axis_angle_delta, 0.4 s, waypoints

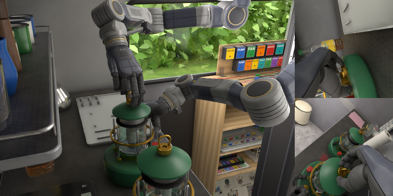R 581 -46 227, 0 0 -100, 7 100 0, 26, tips 14 27 124, 24 67 125, 6 69 126, -10 42 59, -22 41 53. L 534 -94 62, 60 57 -56, -70 71 -3, 35, tips 10 -12 123, 13 -81 125, 6 -43 73, -9 -41 65, -21 -39 58. Base. Camera 858 524 503, -45 -80 -40, -87 50 0

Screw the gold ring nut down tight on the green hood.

right position: 0.2 -0.1 -0.1; rotation: -0.56 0.05 -0.83 0.9; gripper: 1.7; thumb: 0.0 0.4 0.0; index: 0.0 -0.5 0.0; middle: 0.1 -0.5 0.0; ring: 0.0 -0.2 0.7; little: 0.1 -0.2 0.7
left position: -0.1 0.2 -1.2; rotation: 0.22 0.97 -0.01 1.8; gripper: 3.8; thumb: 0.5 0.1 0.1; index: 0.2 -0.2 0.0; middle: 0.0 0.0 0.0; ring: 0.0 0.0 0.0; little: 0.0 0.0 0.0
base: 0.0 0.0 0.0
